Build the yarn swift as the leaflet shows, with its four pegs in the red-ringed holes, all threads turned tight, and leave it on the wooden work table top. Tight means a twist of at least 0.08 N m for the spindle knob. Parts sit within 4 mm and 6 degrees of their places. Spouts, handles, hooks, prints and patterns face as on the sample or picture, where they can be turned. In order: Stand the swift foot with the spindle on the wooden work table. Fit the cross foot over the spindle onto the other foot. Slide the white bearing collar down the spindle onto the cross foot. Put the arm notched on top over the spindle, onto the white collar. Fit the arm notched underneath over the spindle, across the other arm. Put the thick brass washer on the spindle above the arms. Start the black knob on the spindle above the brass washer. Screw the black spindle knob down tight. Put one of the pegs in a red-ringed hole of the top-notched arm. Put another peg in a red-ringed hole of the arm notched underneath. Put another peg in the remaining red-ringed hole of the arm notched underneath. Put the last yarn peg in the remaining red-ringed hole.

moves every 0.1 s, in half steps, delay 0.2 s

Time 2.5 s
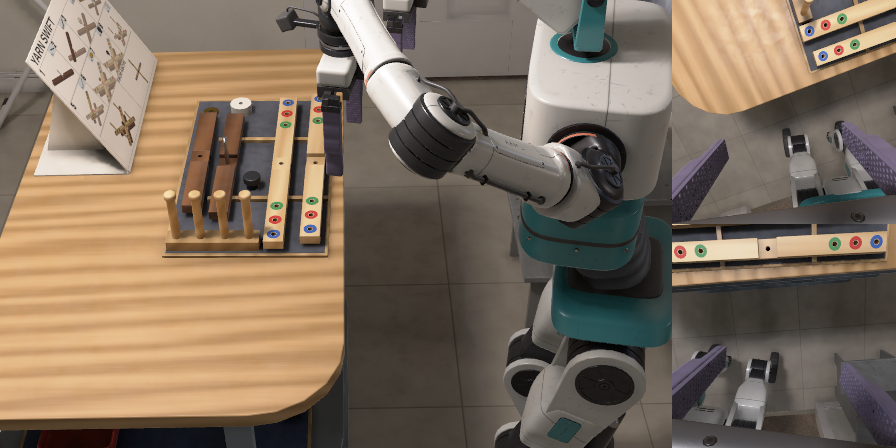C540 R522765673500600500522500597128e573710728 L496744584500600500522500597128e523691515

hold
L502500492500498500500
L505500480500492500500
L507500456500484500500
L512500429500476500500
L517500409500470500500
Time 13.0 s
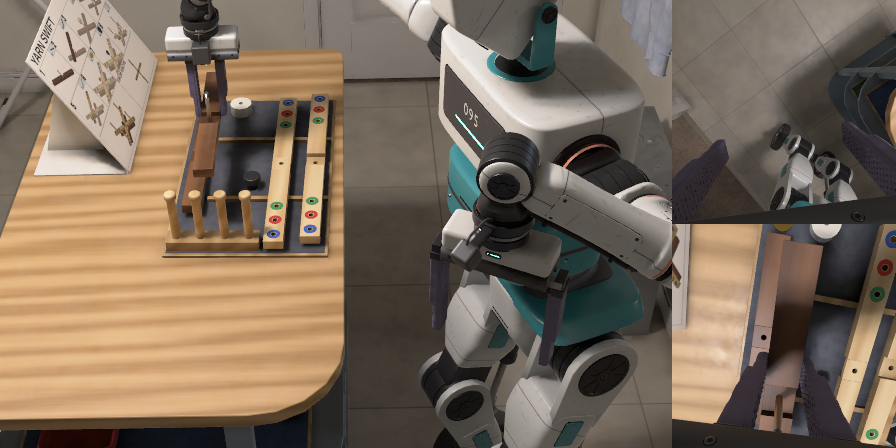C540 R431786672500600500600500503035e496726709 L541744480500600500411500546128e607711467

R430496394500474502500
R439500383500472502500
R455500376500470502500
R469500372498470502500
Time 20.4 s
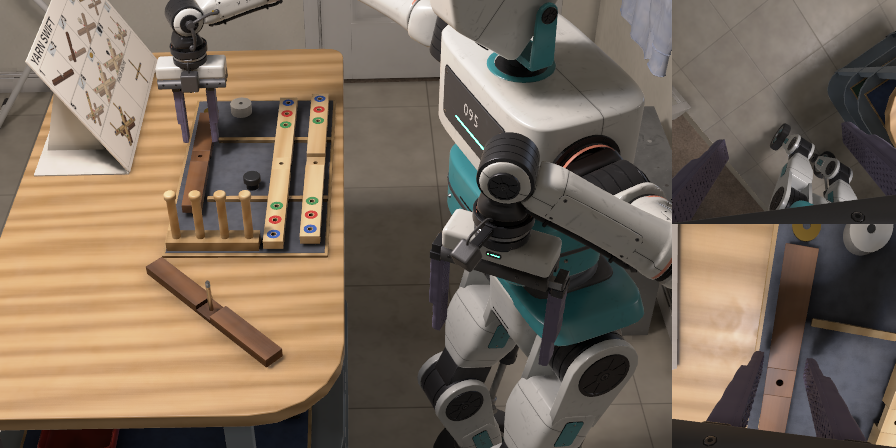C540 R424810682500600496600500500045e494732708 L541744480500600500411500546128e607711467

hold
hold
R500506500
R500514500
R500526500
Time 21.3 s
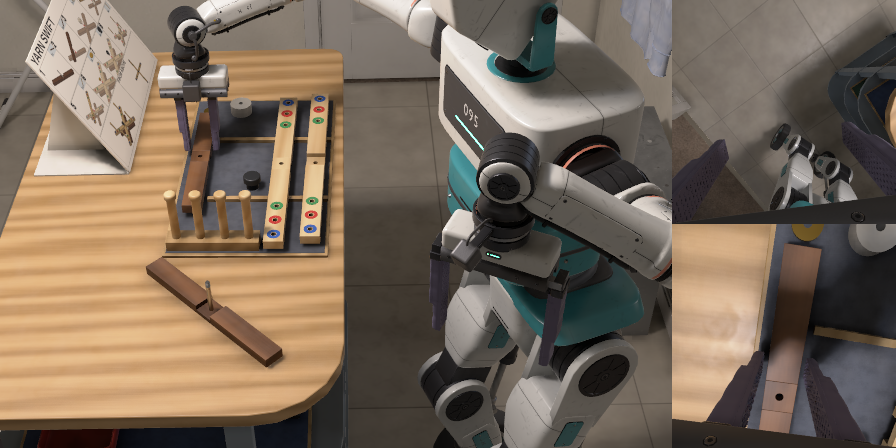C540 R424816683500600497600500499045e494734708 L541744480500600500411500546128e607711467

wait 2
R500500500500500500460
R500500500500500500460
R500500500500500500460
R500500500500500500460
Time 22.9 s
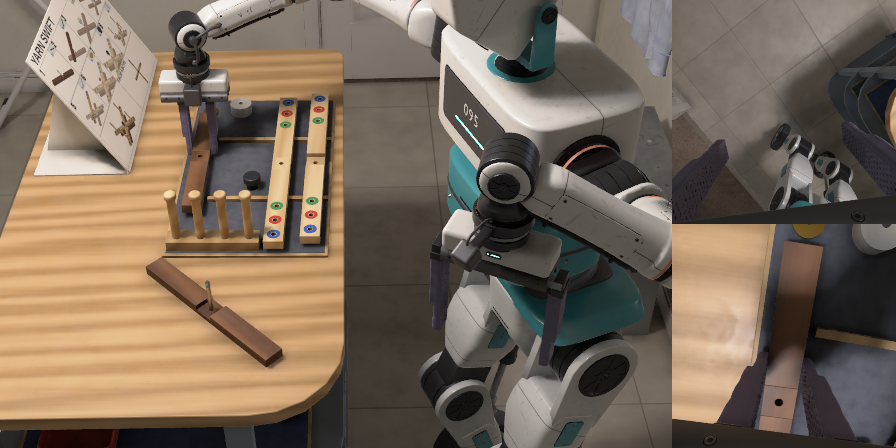C540 R424818683500600497600500499035e494734708 L541744480500600500411500546128e607711467

R503410486498504500500
R506392472500506500500
R510388457502508498500
R513398445502510498500
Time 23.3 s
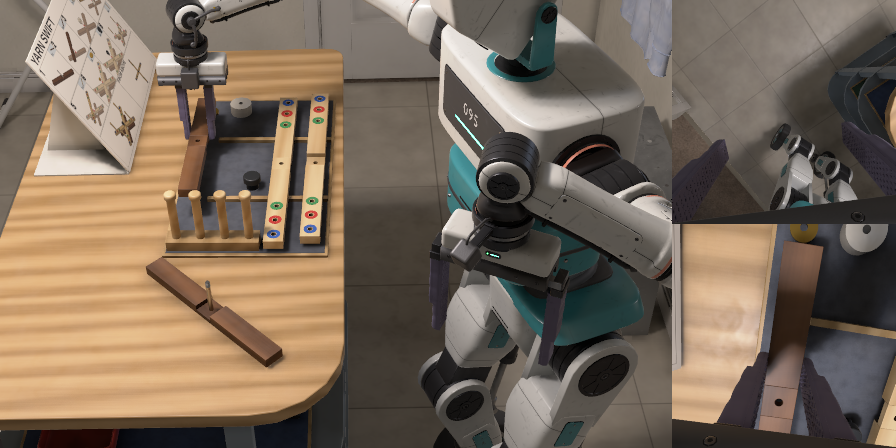C540 R424805682499600496600501498035e495730709 L541744480500600500411500546128e607711467

R514416435500514498500
R519448419500518500500
R524476398500520500500
R525492382500522500500e472476464
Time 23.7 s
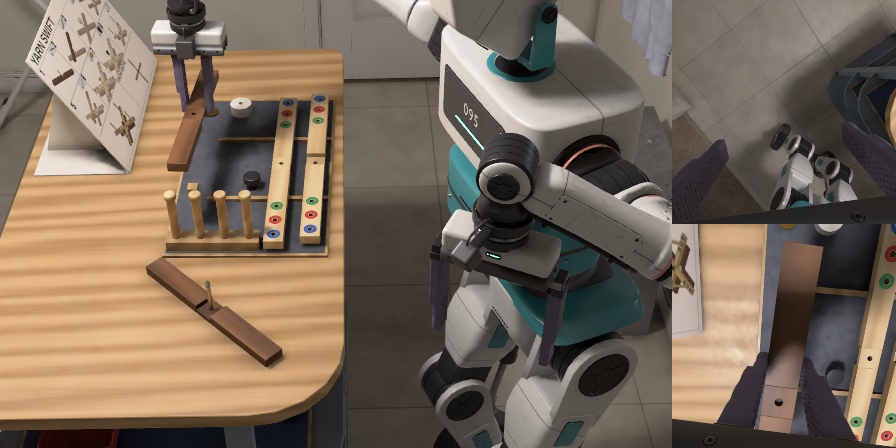C540 R427783670500600497599500490035e493725706 L541744480500600500411500546128e607711466

R527496376500526498500
R529498374500526498500
R531500372498526500500
R529502372498526500500
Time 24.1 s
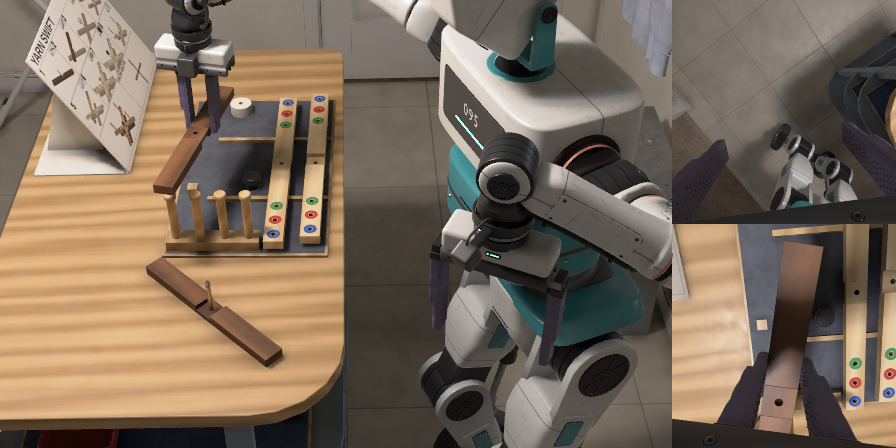C540 R432780646499600499596500473035e487720698 L541744480500600500411500546128e607711467

R529500374500526500500e463476420
R529500374500526500500e467474414
R529502374500526500500e471480408
R527506376498526500500e477486405
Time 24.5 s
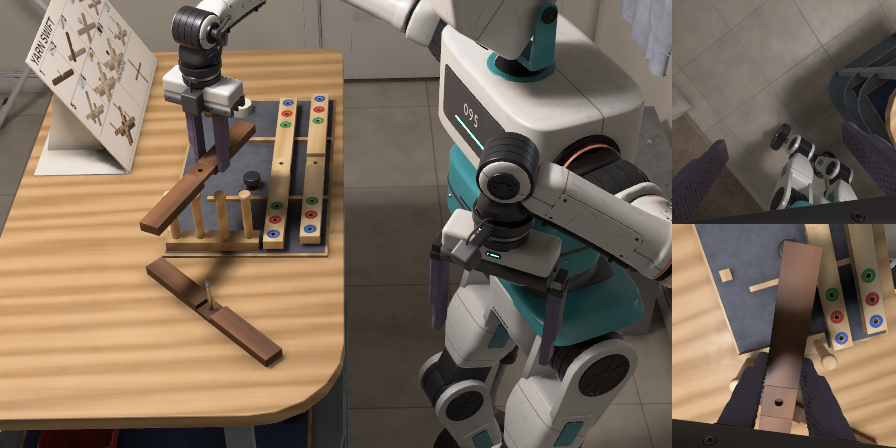C540 R439780618499600499589500454035e478716682 L541744480500600500411500546128e607711467

R525512382498524500500
R524534398500522500500
R519558417500518500500
R513572439498512500500
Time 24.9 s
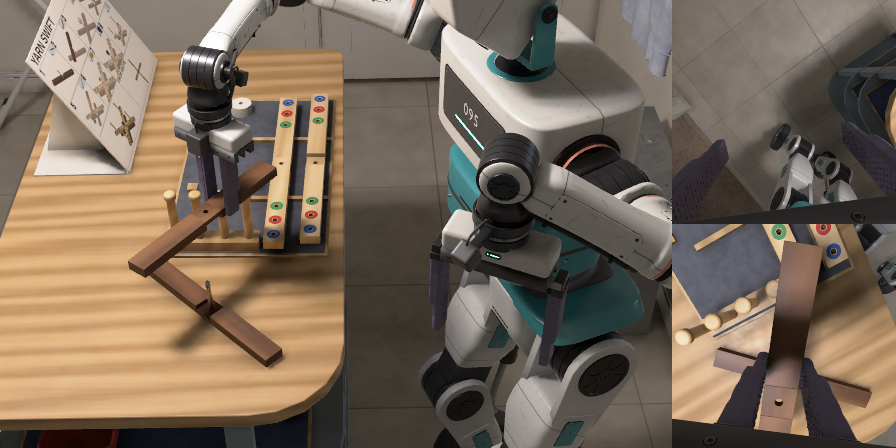C540 R445782591500600500578500438035e473712661 L541744480500600500411500546128e607711466

R509572455498508500500
R506554472498506500500
R503532482498504500500
R501516490
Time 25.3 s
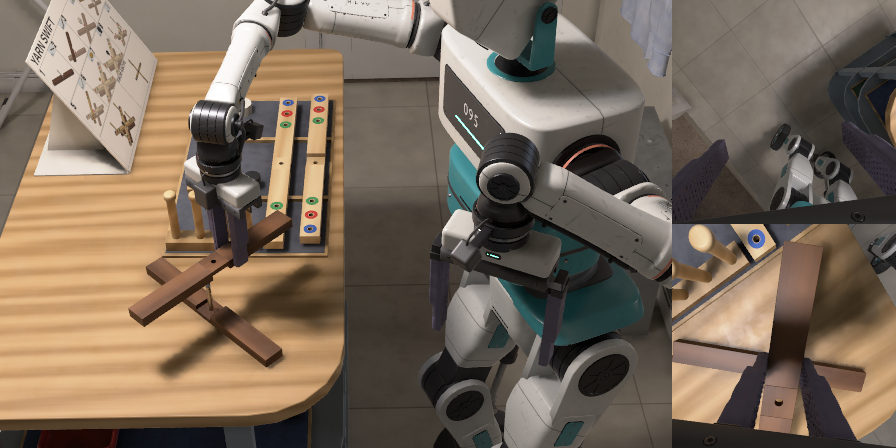C540 R449796576500600501571500430035e470719647 L541744480500600500411500546128e607711466

R502510496
hold
hold
R500498500
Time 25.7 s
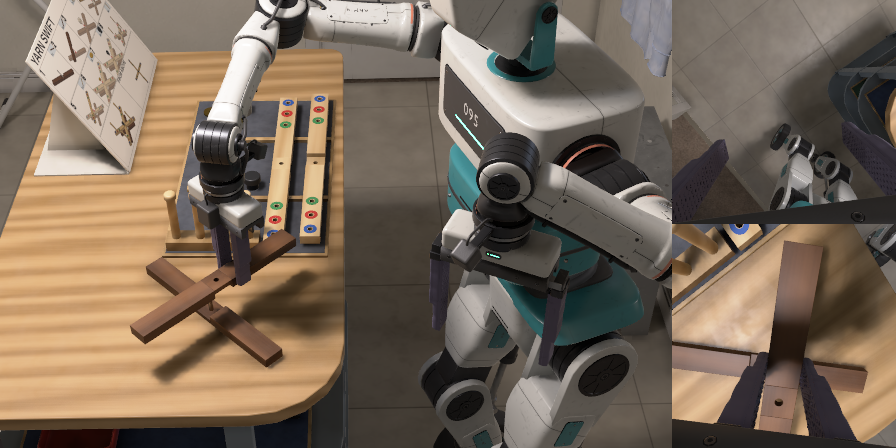C540 R449801573500600500570500429035e470721645 L541744480500600500411500546128e607711466

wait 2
R498498502
R496498504
R494498506
R492500508
R492500508
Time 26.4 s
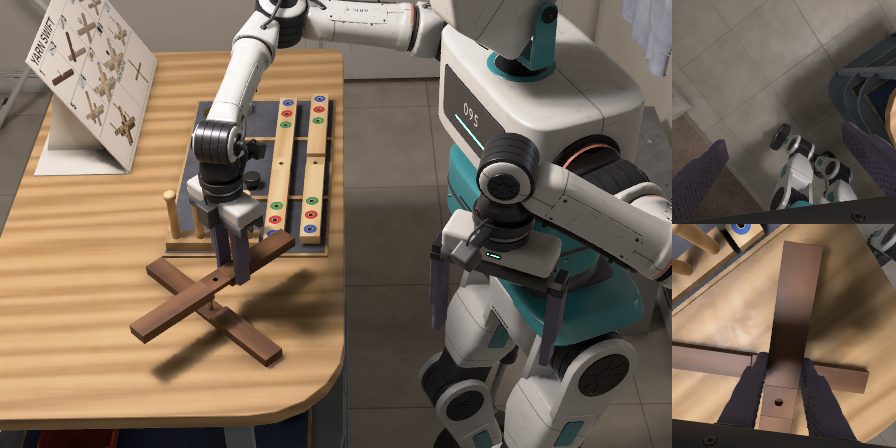C540 R449801574501600500570499429035e470721645 L541744480500600500411500546128e607711466

R492500508
R492500508
R492500508
R492498508
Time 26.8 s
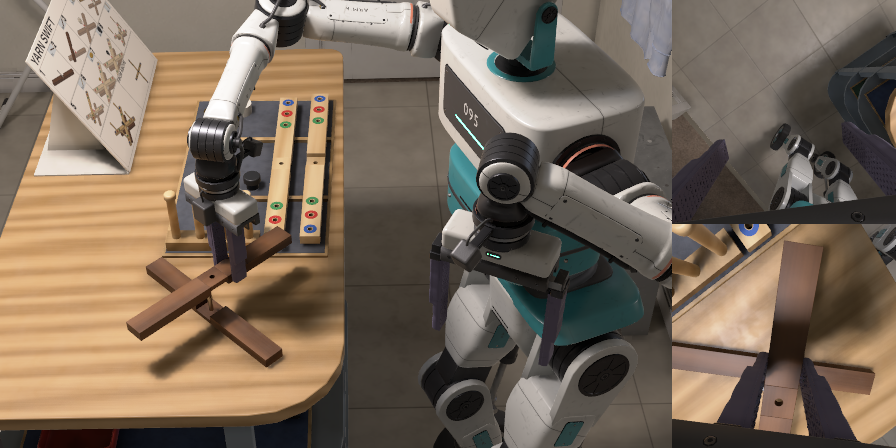C540 R447801576501600500570499429035e470721646 L541744480500600500411500546128e607711466

R492498508
R492500508
R492500508
R494504504
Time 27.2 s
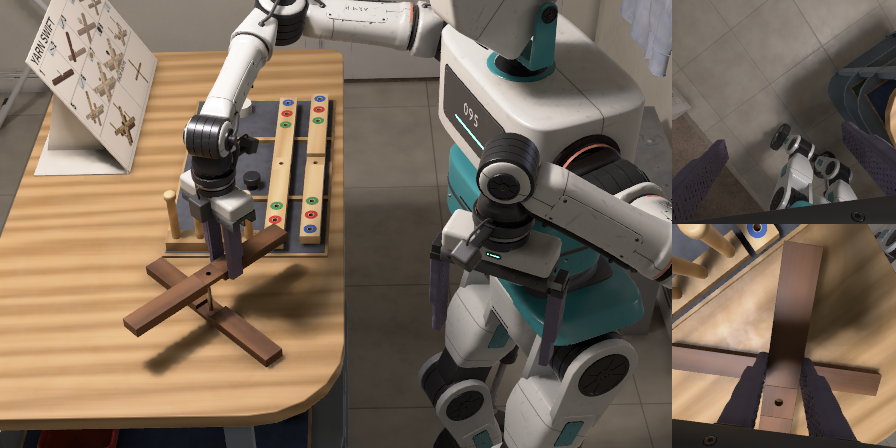C540 R445801578501600500570499429035e470722648 L541744480500600500411500546128e607711466

R496508502
R500510500500500502500
R500510500
R500510500
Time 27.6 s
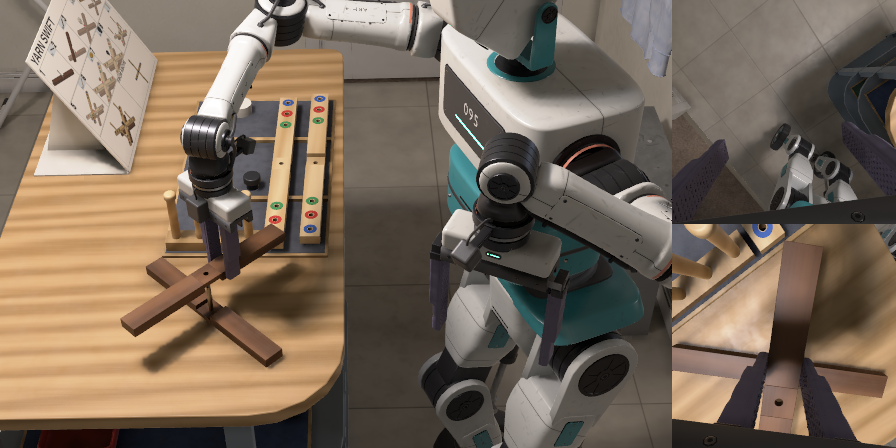C540 R444802579500600500570500429035e470722648 L541744480500600500411500546128e607711466

R500510500
R500510500
R500512500
R500512500
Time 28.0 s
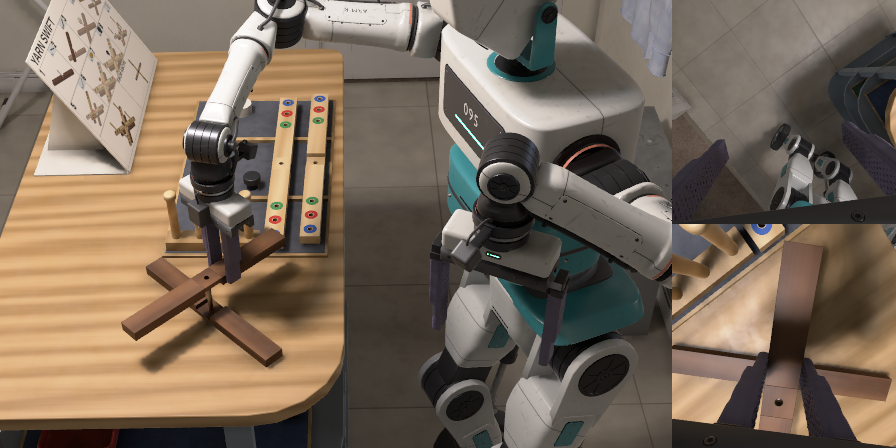C540 R444805579500600500570500429035e469723648 L541744480500600500411500546128e607711466

R500510500
R500510500
R500510500
R500510500
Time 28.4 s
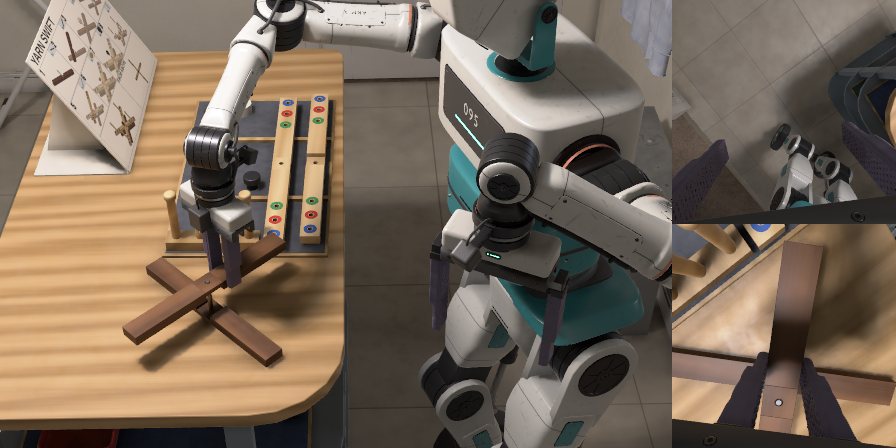C540 R444807579500600500570500429035e469725648 L541744480500600500411500546128e607711466

R500510500
R500510500
R500510500
R500510500
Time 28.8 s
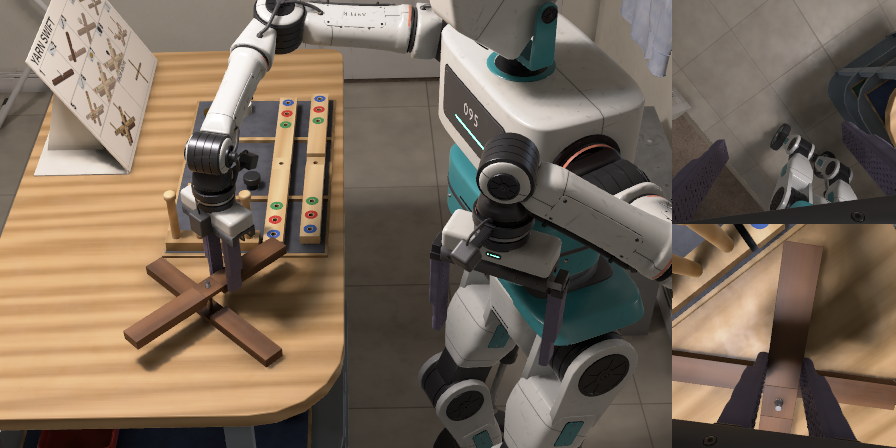C540 R444810579500600500570500429035e469726648 L541744480500600500411500546128e607711466

R500510500
R500510500
R500510500
R500510500
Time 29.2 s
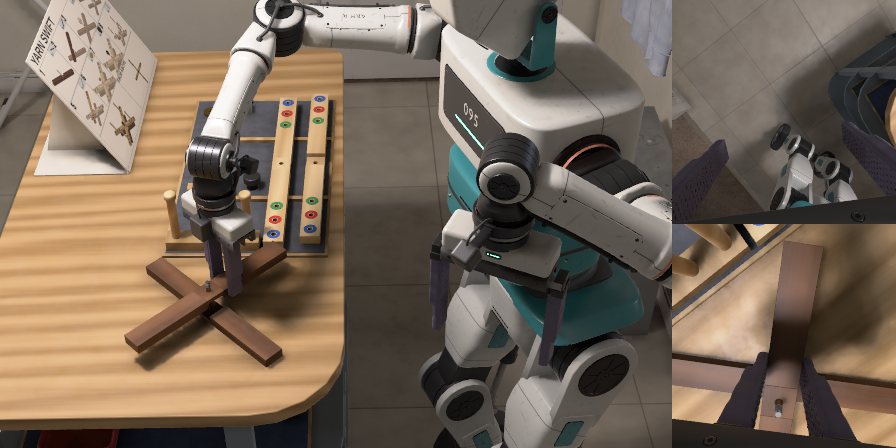C540 R444812579500600500570500429035e469727648 L541744480500600500411500546128e607711466

R500512500
R500512500
R500510500
R500510498
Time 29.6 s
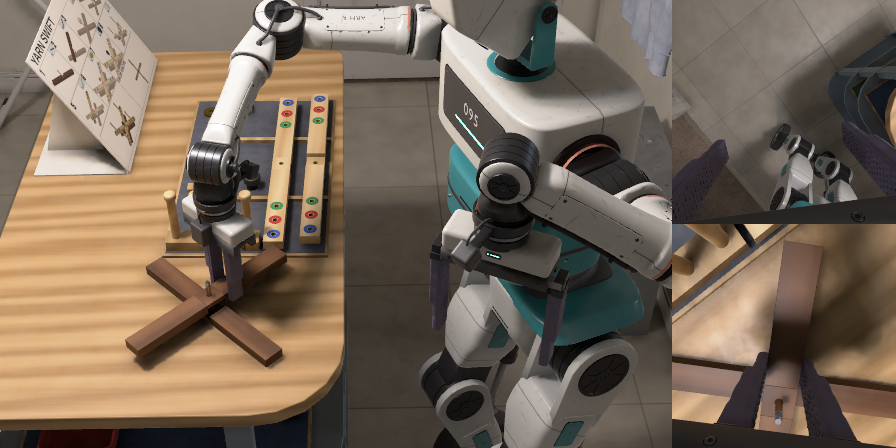C540 R444815579500600500570500429035e469728648 L541744480500600500411500546128e607711466

R500510498
R500510500
R500510500
R500512502
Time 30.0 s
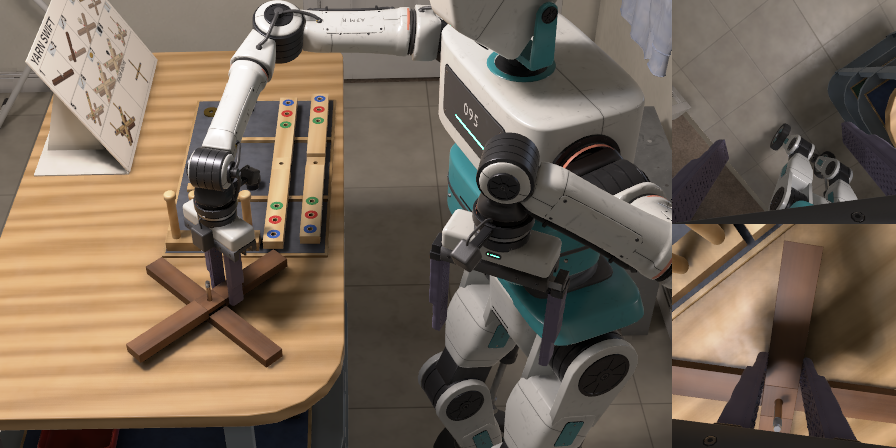C540 R444817579500600500570500429035e469730647 L541744480500600500411500546128e607711466

R500512500
R500512500
R500500500
hold
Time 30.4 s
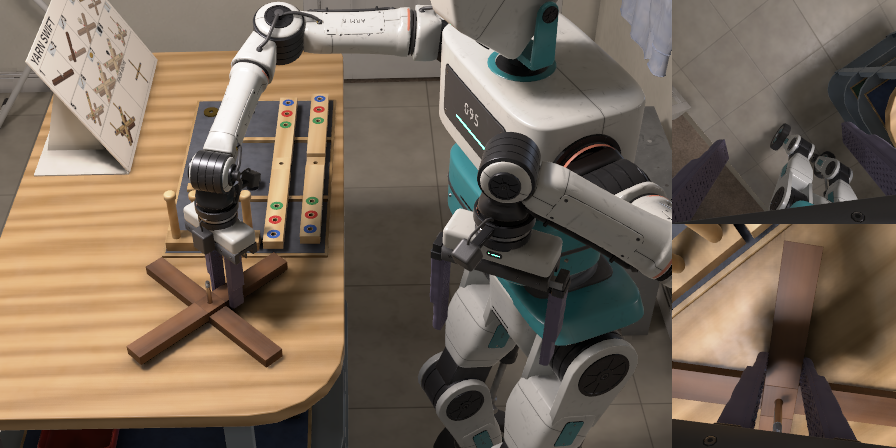C540 R444819579499600499570500429035e469731647 L541744480500600500411500546128e607711466

hold
hold
hold
R500498500
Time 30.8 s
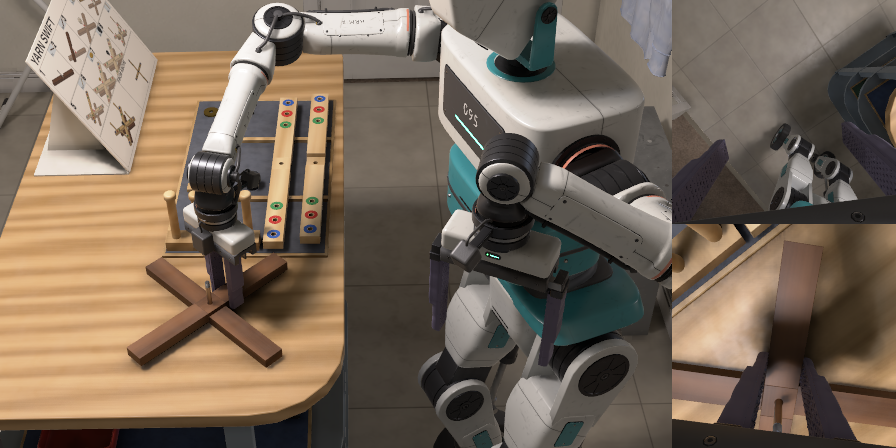C540 R444819579500600500570500429035e469731647 L541744480500600500411500546128e607711466

R500498502
hold
R502500502
hold
hold
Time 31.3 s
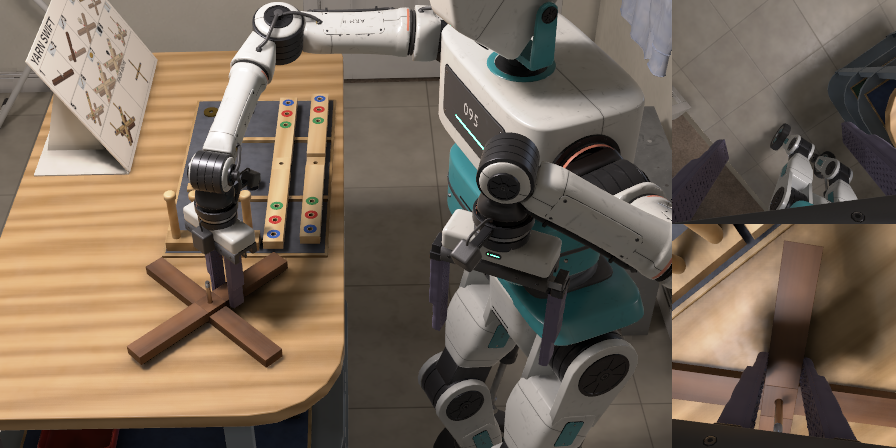C540 R444819579500600500570500429035e469731647 L541744480500600500411500546128e607711466

R500500502
R500504500
R500506500
R500508500
R500508500
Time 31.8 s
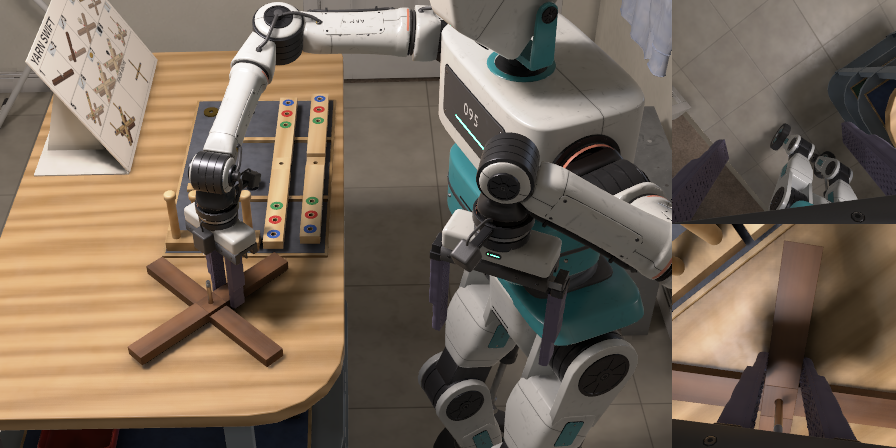C540 R445819579500600500570500429035e469731647 L541744480500600500411500546128e607711466

hold
hold
R500500498
hold
hold
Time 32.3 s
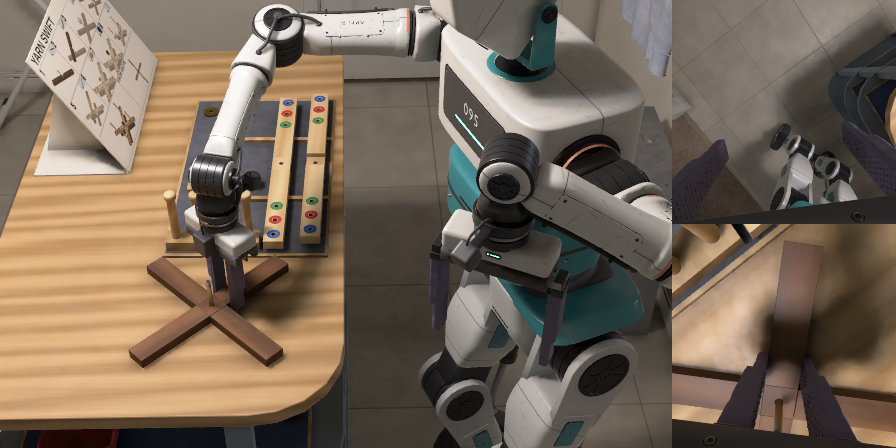C540 R445821579500600500570500429035e469732647 L541744480500600500411500546128e607711466

R500500500500500500520
hold
hold
hold
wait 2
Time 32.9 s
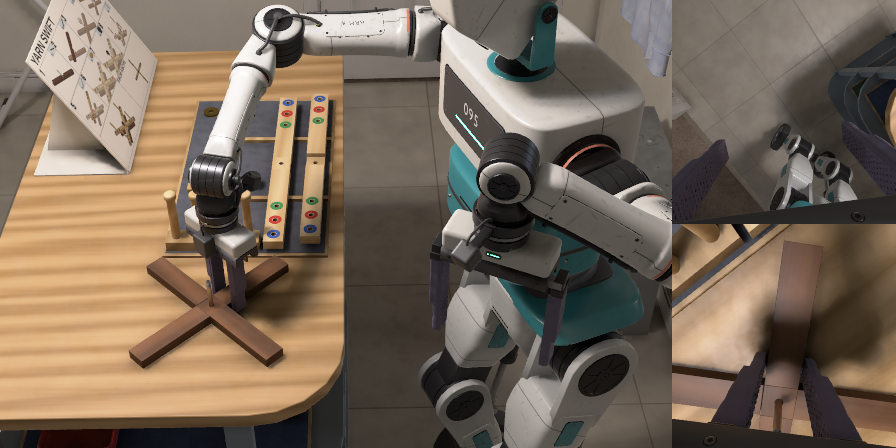C540 R445821579500600500570500429052e469732647 L541744480500600500411500546128e607711466

R498492500
R498478500
R500452506
R501424516
R500400528
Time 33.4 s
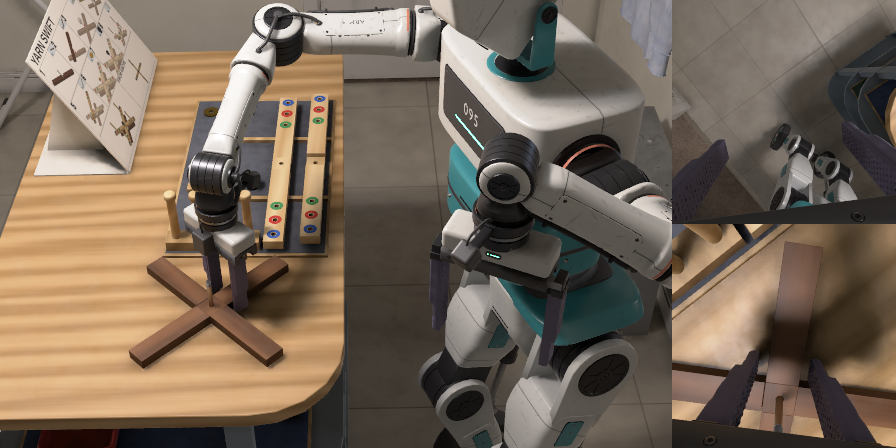C540 R444819579500600500570500429055e469731647 L541744480500600500411500546128e607711466

R499386544
R499388558
R500400566
R498426578
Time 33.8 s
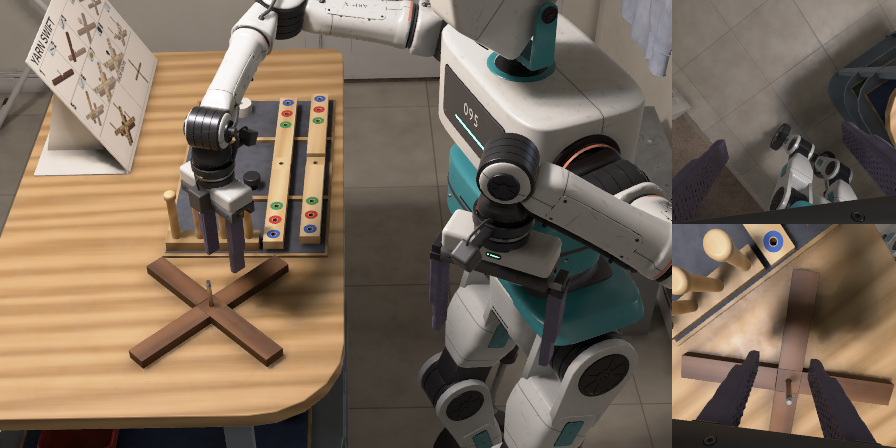C540 R444798585500600500570500429055e470721655 L541744480500600500411500546128e607711466

R496458598e525482583
R497482616500498498500
R497494628
R497504630502498500500
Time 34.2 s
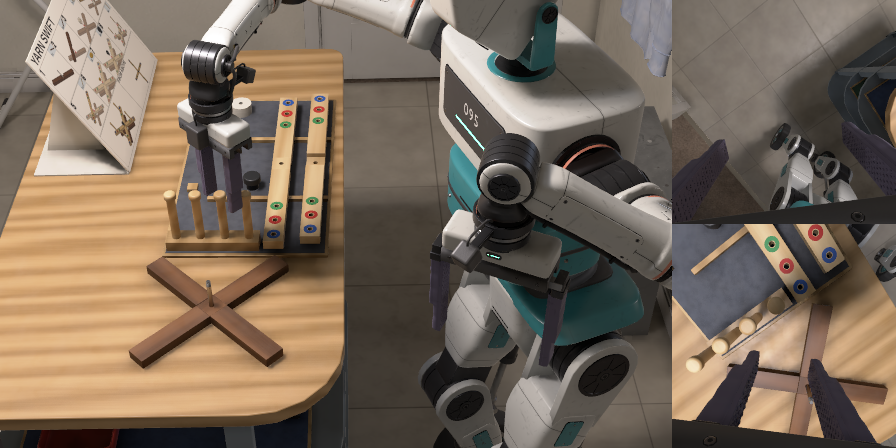C540 R444782603499600500570500429055e475714672 L541744480500600500411500546128e607711466

R497512630502498500500
R497522630
R495532628e556530577
R495540626502498500500
